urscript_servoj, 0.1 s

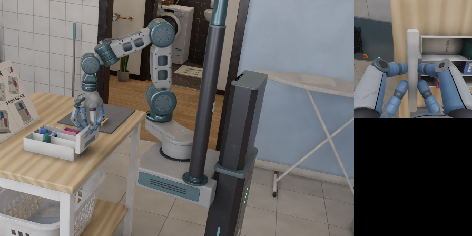R joints 35 -69 -2 126 -1 56 73, 428 71 122, 0 1 -100, 79 -61 -1, 30, tips 0 -25 157, 24 0 157, 0 24 157, -25 0 157. Torso joints 539. Base. Camera -381 1388 797, 30 -88 -36, -93 -36 11
servoj([0.6034, -1.2117, -0.0351, 2.2008, -0.0145, 0.9739, 1.2767])
rq_move(208)
set_thumb([0.000, -0.025, 0.157])
set_index([0.024, 0.000, 0.157])
set_middle([0.000, 0.024, 0.157])
set_ring([-0.025, 0.000, 0.157])
set_torso([0.539])
set_base([0.000, 0.000, 0.0000])

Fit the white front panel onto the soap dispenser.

servoj([0.6023, -1.2116, -0.0243, 2.2125, -0.0126, 0.9516, 1.2761])
rq_move(231)
set_thumb([0.000, -0.019, 0.155])
set_index([0.016, -0.002, 0.154])
set_middle([0.000, 0.016, 0.154])
set_ring([-0.018, -0.002, 0.154])
set_base([0.000, 0.000, -0.0001])
